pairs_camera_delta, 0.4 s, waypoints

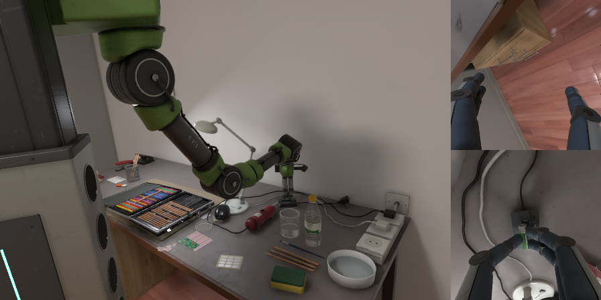R 257 186 1193, 7 97 24, -4 24 -97, 5, tips 0 -13 143, 12 8 145, -12 9 145. L -757 293 1275, -3 72 69, 24 68 -70, 126, tips 0 75 145, 12 -74 147, -12 -74 147. Camera 1252, -9 -96 -28

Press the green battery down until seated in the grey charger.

R: position x=+0 y=+1 z=-4 rotation rx=-0.1 ry=+4.4 rz=+1.6 grip=-5 thumb thumb_x=+0 thumb_y=+21 thumb_z=-10 index index_x=+0 index_y=-18 index_z=-9 middle middle_x=+0 middle_y=-20 middle_z=-10 | L: position x=+0 y=+0 z=+0 rotation rx=+0.1 ry=+0.0 rz=+0.0
